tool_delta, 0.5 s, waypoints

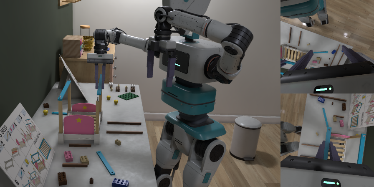R -176 486 1460, 3 95 -31, -100 1 -7, 19. L 98 354 1205, 0 100 0, 52 0 -85, 128. Base. Camera 772, 2 33 94, 100 -6 0

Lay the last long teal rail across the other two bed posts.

R499505512500500500481 L500500500 B500500500
